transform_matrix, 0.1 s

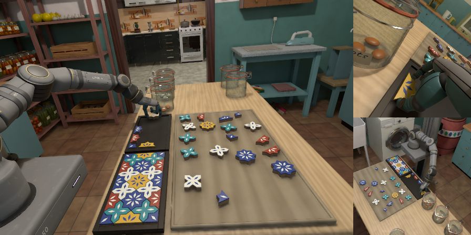R 343 553 807, 2 20 -98, 100 -1 2, 27, tips 13 12 104, 13 66 105, 6 37 53. Base. Camera 492 -325 1223, -4 90 -44, 100 1 -8
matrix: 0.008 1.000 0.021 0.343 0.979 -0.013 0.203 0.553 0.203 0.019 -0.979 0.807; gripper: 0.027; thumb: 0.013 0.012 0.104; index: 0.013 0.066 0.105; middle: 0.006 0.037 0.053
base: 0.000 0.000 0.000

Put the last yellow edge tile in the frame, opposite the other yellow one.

matrix: 0.008 1.000 0.021 0.343 0.979 -0.013 0.203 0.555 0.203 0.019 -0.979 0.806; gripper: 0.011; thumb: 0.014 0.025 0.103; index: 0.014 0.054 0.104
